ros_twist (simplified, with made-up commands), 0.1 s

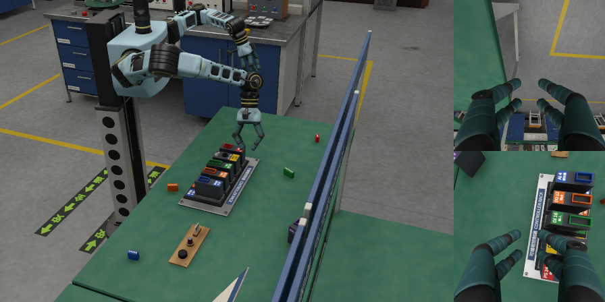R 533 -338 139, 5 -40 -91, -100 -1 -5, 24, tips 19 -20 131, 19 20 130, -19 20 130, -19 -20 130. L 454 297 160, 40 -4 -91, 10 99 0, 25, tips 19 21 131, 19 -20 131, -19 -21 131, -19 20 131. Base. Camera 725 -1608 939, -17 82 -54, 98 20 -1

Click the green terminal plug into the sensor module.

right_twist: {linear: {x: 0.000, y: 0.000, z: 0.000}, angular: {x: 0.00, y: 0.00, z: 0.00}}
right_gripper: {position: 0.026}
right_thumb: {thumb_x: 0.000, thumb_y: 0.000, thumb_z: 0.000}
right_index: {index_x: 0.000, index_y: 0.000, index_z: 0.000}
right_middle: {middle_x: 0.000, middle_y: 0.000, middle_z: 0.000}
right_ring: {ring_x: 0.000, ring_y: 0.000, ring_z: 0.000}
left_twist: {linear: {x: 0.000, y: 0.000, z: 0.000}, angular: {x: 0.00, y: 0.00, z: 0.00}}
left_gripper: {position: 0.026}
left_thumb: {thumb_x: 0.000, thumb_y: 0.000, thumb_z: 0.000}
left_index: {index_x: 0.000, index_y: 0.000, index_z: 0.000}
left_middle: {middle_x: 0.000, middle_y: 0.000, middle_z: 0.000}
left_ring: {ring_x: 0.000, ring_y: 0.000, ring_z: 0.000}
cmd_vel: {linear: {x: 0.099, y: -0.101}, angular: {z: 0.50}}
